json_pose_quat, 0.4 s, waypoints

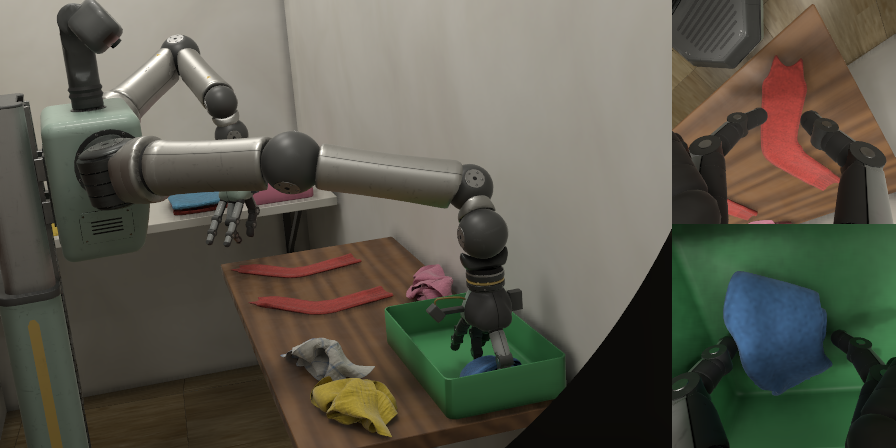R 586 -624 28, 1 -1 -100, 8 100 -1, 87, tips 0 -53 145, 23 102 129, 0 52 147, -23 101 131. L 362 193 93, 0 -1 -100, 72 70 -1, 30, tips 0 25 145, 23 -103 129, 0 -23 147, -23 -100 131. Base. Camera -3 -1859 686, 27 92 -27, 95 -30 -9
{"right": {"position": [0.586, -0.624, 0.028], "rotation": [0.003, 0.039, 0.999, -0.003], "gripper": 0.087, "thumb": [0.000, -0.053, 0.145], "index": [0.023, 0.102, 0.129], "middle": [0.000, 0.052, 0.147], "ring": [-0.023, 0.101, 0.131]}, "left": {"position": [0.362, 0.193, 0.093], "rotation": [0.000, 0.390, 0.921, -0.003], "gripper": 0.030, "thumb": [0.000, 0.025, 0.145], "index": [0.023, -0.103, 0.129], "middle": [0.000, -0.023, 0.147], "ring": [-0.023, -0.100, 0.131]}, "base": [0.000, 0.000, 0.000]}

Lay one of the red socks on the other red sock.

{"right": {"position": [0.586, -0.624, 0.040], "gripper": 0.088, "thumb": [0.000, -0.054, 0.145], "ring": [-0.023, 0.102, 0.130]}, "left": {"thumb": [0.000, 0.024, 0.145], "index": [0.023, -0.102, 0.129], "middle": [0.000, -0.024, 0.147], "ring": [-0.023, -0.104, 0.129]}}
